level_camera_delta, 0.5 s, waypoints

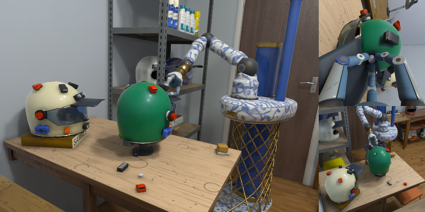R 37 158 1071, -44 49 -75, -78 -63 5, 17, tips 0 -17 144, 14 9 144, -15 8 145. Base. Camera 429, 1 21 98, 100 -5 0

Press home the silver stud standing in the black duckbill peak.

R504495507500499499501t500501500i499500500m501500500
